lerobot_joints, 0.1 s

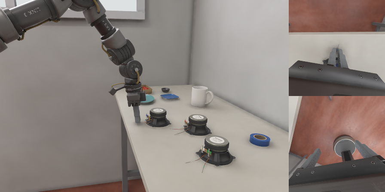R joints 134 -17 -129 74 -46 54 -172, 523 68 1061, 0 0 -100, 0 -100 0, 110. L joints 148 52 133 93 1 22 146, 315 737 860, 11 6 -99, -52 86 0, 8. Torso joints 664. Camera 790 45 1192, -52 81 -27, 84 54 1
{"right_j1.pos": 134.5, "right_j2.pos": -16.9, "right_j3.pos": -129.2, "right_j4.pos": 74.4, "right_j5.pos": -46.3, "right_j6.pos": 54.0, "right_j7.pos": -172.1, "right_grip.pos": 100, "left_j1.pos": 148.3, "left_j2.pos": 51.8, "left_j3.pos": 132.6, "left_j4.pos": 93.3, "left_j5.pos": 0.8, "left_j6.pos": 22.5, "left_j7.pos": 146.0, "left_grip.pos": 7, "t1.pos": 664.4}

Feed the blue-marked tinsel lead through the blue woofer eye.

{"right_j1.pos": 134.5, "right_j2.pos": -16.9, "right_j3.pos": -129.2, "right_j4.pos": 74.4, "right_j5.pos": -46.3, "right_j6.pos": 54.0, "right_j7.pos": -172.1, "right_grip.pos": 100, "left_j1.pos": 147.6, "left_j2.pos": 52.2, "left_j3.pos": 133.0, "left_j4.pos": 93.2, "left_j5.pos": 1.0, "left_j6.pos": 21.8, "left_j7.pos": 145.4, "left_grip.pos": 8, "t1.pos": 664.4}
